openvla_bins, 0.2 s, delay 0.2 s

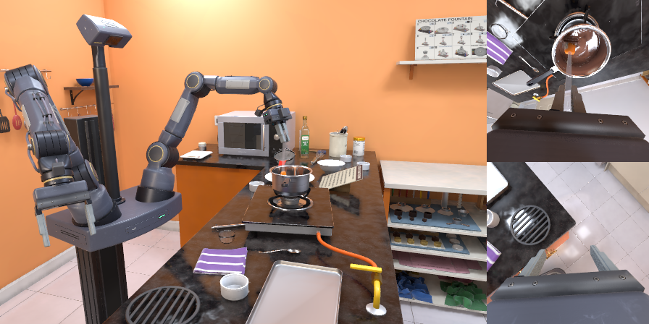R -405 172 835, 27 96 -12, -80 15 -59, 88. L 161 -89 1389, 30 95 -11, 75 -16 64, 12. Base. Camera 1430, -1 -97 -24

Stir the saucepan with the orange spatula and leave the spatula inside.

128 128 128 128 128 128 204 153 128 129 128 128 128 0 128 128 128
